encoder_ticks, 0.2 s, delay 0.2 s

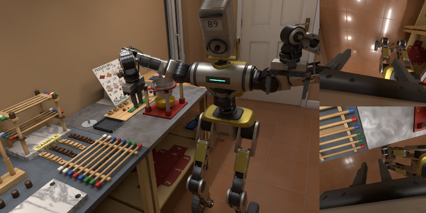R joints 139 62 -121 109 -60 102 133, 355 -298 247, -14 0 -99, -99 1 14, 30. L joints 164 74 -117 124 134 -115 52, 239 299 326, 0 0 -100, -8 -100 0, 110. Torso joints 351. Base. Camera 1173 356 709, -76 -50 -43, -51 86 -10
3627,2749,673,3283,1365,3209,3566,30,3916,2886,722,3464,3567,736,2637,110,351,0,0,2048

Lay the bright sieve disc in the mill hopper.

3629,2751,673,3285,1365,3210,3568,30,3918,2888,723,3466,3570,734,2639,110,351,104,0,2048
